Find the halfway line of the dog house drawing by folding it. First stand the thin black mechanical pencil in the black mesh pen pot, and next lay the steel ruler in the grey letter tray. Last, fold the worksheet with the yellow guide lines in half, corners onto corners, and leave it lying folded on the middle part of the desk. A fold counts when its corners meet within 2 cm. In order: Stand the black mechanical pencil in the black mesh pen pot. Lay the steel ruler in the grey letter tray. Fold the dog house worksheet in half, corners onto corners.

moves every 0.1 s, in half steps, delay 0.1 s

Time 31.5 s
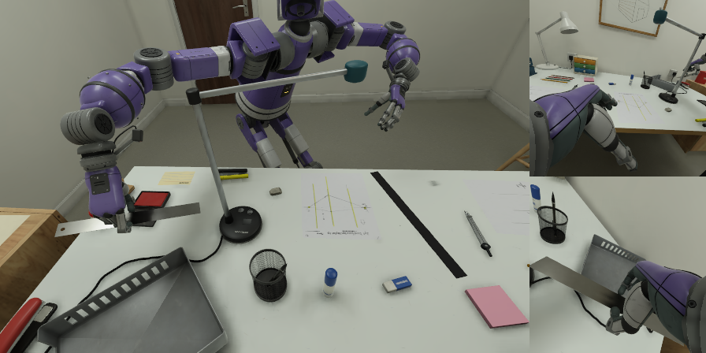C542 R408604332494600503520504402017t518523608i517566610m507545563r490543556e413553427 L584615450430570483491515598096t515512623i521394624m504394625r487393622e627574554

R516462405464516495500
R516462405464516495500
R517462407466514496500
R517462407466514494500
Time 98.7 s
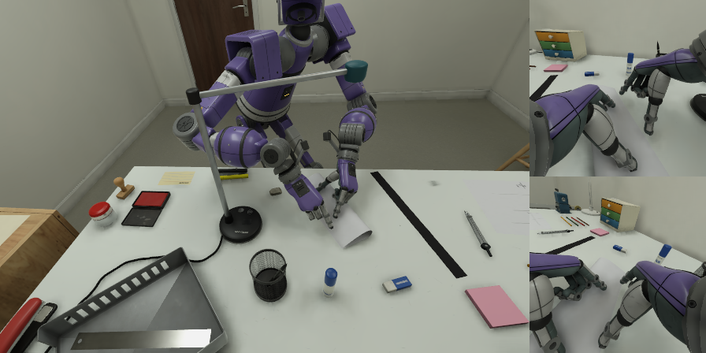C542 R526644369535593514537500407071t515488623i515605624m507543574r490540566e431600417 L532644379445582483472501596072t515512623i515395624m506456574r490460566e583619478

R507516504
hold
hold
hold
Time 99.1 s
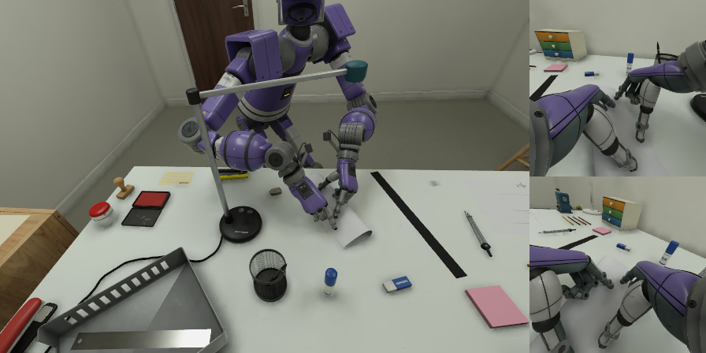C542 R527646369535593514537500407071t515488623i515605624m507543574r490540566e432602418 L532644379445582483472501596072t515512623i515395624m506456574r490460566e583619478

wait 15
R500502500
R501504498
R501506498
R500506500
R500508500
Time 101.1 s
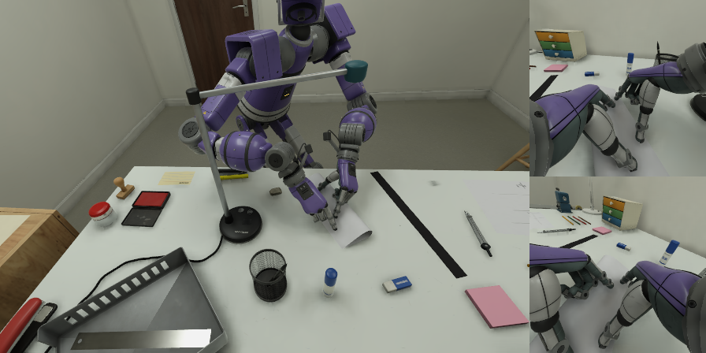C542 R527647369535593514537500407071t515488623i515605624m507543574r490540566e432602418 L532645379445582483472501596072t515512623i515395624m506456574r490460566e583619478

R500508500
R500508500
R498508499
R500500500
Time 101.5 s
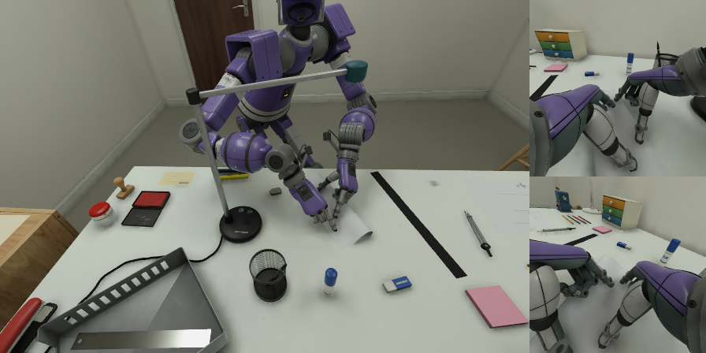C542 R527648369535593514537500407071t515488623i516605624m507543574r490540566e432603418 L532644379445582483472501596072t515512623i515395624m506456574r490460566e583619478

hold
Ri499501500
hold
hold
hold
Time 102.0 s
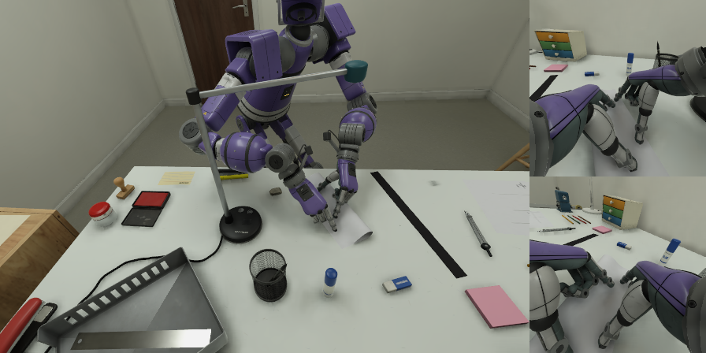C542 R527647369535593514537500407072t515488623i515606624m507543574r490540566e432603418 L532644379445582483472501596072t515512623i515395624m506456574r490460566e583619478

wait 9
Rt500500499
Ri499500500
hold
Rt500500501i500499500
Ri500498500
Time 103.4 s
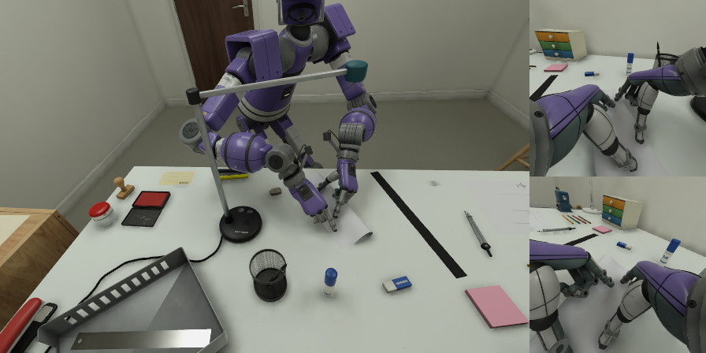C542 R527647369535593514537500407072t515488622i515606624m507543574r490540566e432603418 L532644379445582483472501596072t515512623i515395624m506456574r490460566e583619478

hold
Ri500498500
Ri500497501
Ri500496501
Rt500501500i500495502
Ri501494502
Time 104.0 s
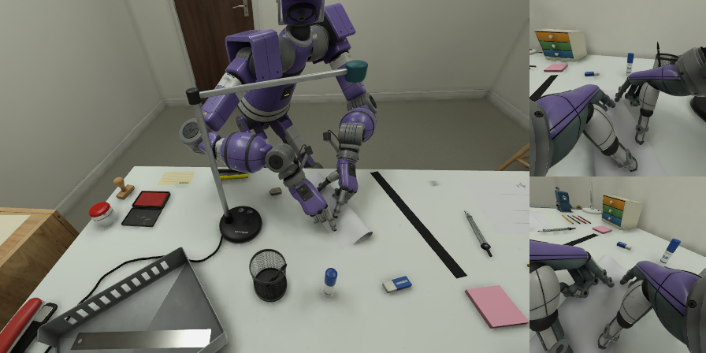C542 R527647369535593514537500407070t515487623i515602624m507543574r490540566e432603418 L532644379445582483472501596072t515512623i515395624m506456574r490460566e583619478

Ri501494502
Ri501494501
Ri500495501
Ri499496501
